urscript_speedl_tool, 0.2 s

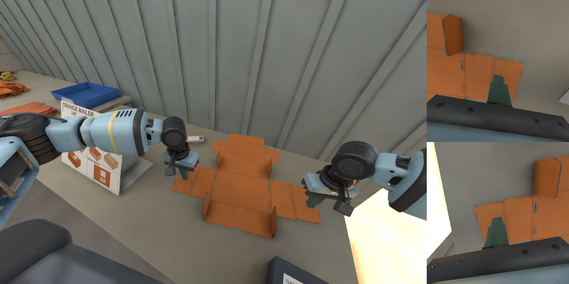R 317 449 225, -3 100 1, -99 -3 16, 0. L -106 450 332, 4 100 -1, -95 4 32, 0. Base. Camera 533, 0 64 77, 100 0 0

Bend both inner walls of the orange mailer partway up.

speedl(in_tool([-0.096, -0.208, 0.044, 0.11, 0.03, -0.10]), a=5) # right
rq_move(255) # right
speedl(in_tool([-0.101, 0.205, 0.044, -0.08, 0.00, 0.15]), a=5) # left
rq_move(255) # left
set_base([0.000, 0.000, 0.00])
